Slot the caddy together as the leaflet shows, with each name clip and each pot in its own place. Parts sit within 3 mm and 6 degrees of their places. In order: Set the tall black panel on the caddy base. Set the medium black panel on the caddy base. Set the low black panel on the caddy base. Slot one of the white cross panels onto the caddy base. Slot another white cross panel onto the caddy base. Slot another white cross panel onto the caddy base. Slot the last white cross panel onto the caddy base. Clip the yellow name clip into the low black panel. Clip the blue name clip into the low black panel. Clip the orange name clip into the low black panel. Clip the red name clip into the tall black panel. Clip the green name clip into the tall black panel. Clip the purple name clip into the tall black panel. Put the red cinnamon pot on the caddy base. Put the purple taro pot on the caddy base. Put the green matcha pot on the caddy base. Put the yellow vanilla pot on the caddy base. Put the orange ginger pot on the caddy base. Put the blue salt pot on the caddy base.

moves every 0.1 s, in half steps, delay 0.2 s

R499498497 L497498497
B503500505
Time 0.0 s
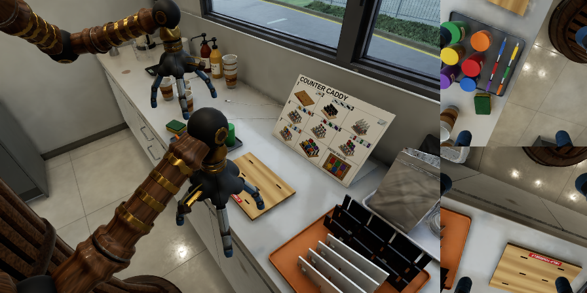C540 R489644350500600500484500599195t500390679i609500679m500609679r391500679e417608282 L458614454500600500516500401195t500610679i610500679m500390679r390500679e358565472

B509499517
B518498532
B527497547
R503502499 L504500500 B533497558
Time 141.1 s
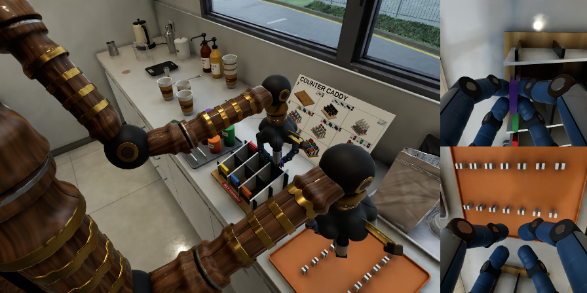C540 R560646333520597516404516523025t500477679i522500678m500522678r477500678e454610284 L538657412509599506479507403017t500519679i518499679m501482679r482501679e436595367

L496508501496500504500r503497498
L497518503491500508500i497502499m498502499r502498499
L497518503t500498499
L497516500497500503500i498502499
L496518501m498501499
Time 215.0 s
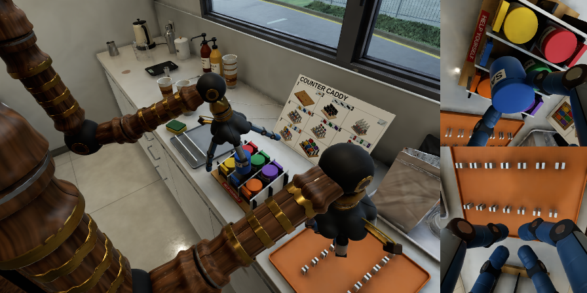C540 R560646333520597515404516523025t500477679i522500678m500522678r477500678e454610285 L507650412527596506479500598053t500536679i625500673m500463679r366500668e388610400

L497502503
L496506504500502500500
L496512501
L497520500
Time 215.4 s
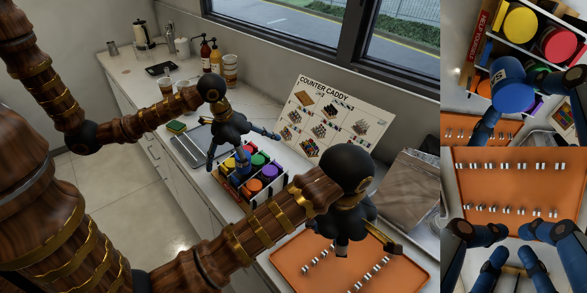C540 R560646333520597515404516523025t500477679i522500678m500522678r477500678e454610285 L507651412526596506479500598053t500536679i625500673m500463679r366500668e388610400

L497530500
L496540498
L496550498500500500500
L496556498
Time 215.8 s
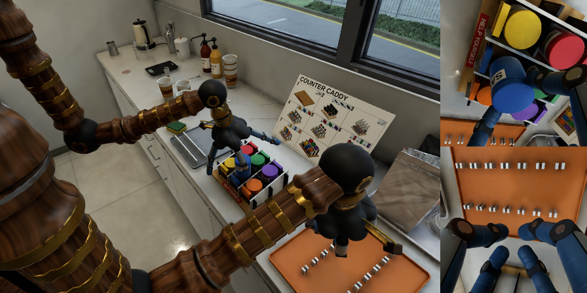C540 R560646333520597515404516523025t500477679i522500678m500522678r477500678e454610285 L507657412526596506480500598053t500536679i625500673m500463679r366500668e386610402

L496546498
L497530500
L497514500
hold
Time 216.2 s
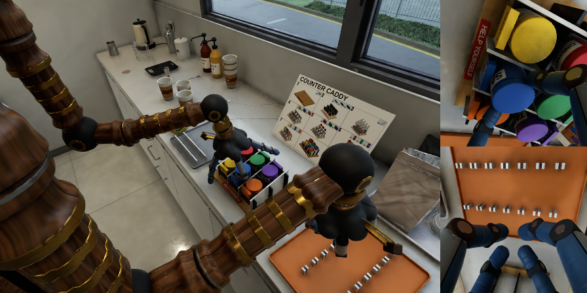C540 R560646333520597515404516523025t500477679i522500678m500522678r477500678e454610285 L506667412526596506480500598053t500536679i625500673m500463679r366500668e384610404

hold
L497498500
hold
hold
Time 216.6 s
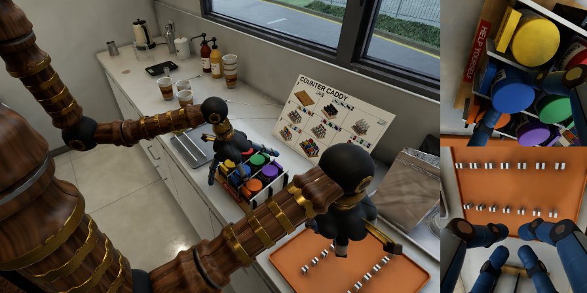C540 R560646333520597515404516523025t500477679i522500678m500522678r477500678e454610285 L506668412526596506480500598053t500536679i625500673m500463679r366500668e384610404

hold
L497498503
hold
hold
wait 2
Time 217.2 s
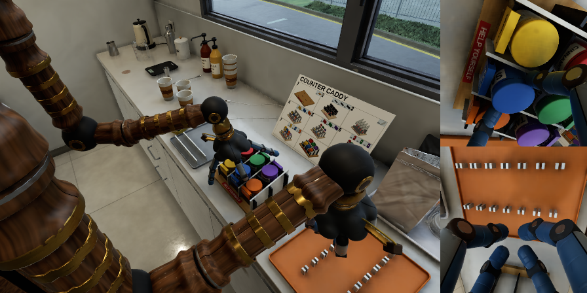C540 R560646333520597515404516523025t500477679i522500678m500522678r477500678e454610285 L506668413526596506480500598053t500536679i625500673m500463679r366500668e384610404

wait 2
L497500500t500497499i499500500m500505498
Lt500499500i500499500m500501500
Lt500501500i501500500m500499500
Lt500502500i501500500m500498500
Lt500502500m500498500
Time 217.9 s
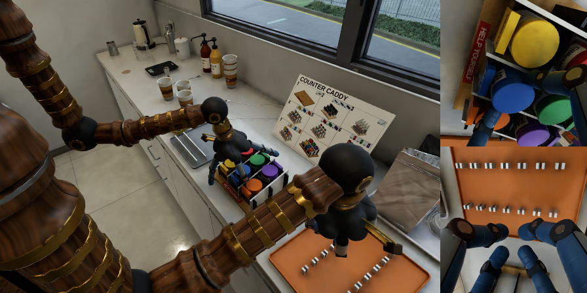C540 R560646333520597515404516523025t500477679i522500678m500522678r477500678e454610285 L506669413526596506480500598055t500536680i624500673m500462680r366500668e384610405

Lt500505500i505500497m500495500r497500497
L497498500t500504499i512500491m500497499r493500494
Li513500491r491500493
Li513500490r491500493
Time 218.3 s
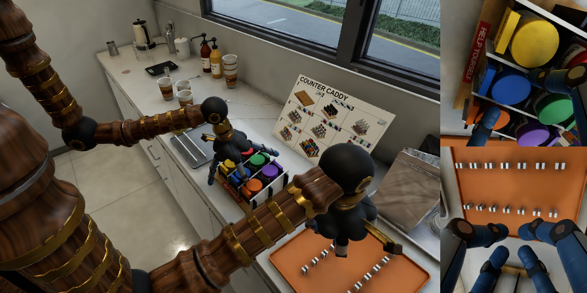C540 R560646333520597515404516523025t500477679i522500678m500522678r477500678e454610285 L506669413526596506480500598062t500540680i628500672m500459680r366500667e384610405

Li510500492r494500495
L497490500i507500494
L497474500
L487462512
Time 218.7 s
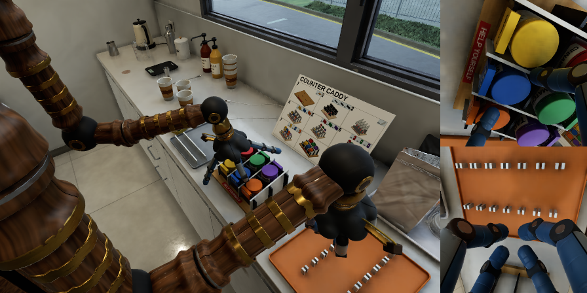C540 R560646333520597515404516523025t500477679i522500678m500522678r477500678e454610285 L506668413526596506480500598064t500542679i643500660m500458679r355500659e384610405

L470454536i501500499r498500498e480496532
L454456559i501500499
L443460574
L438464584
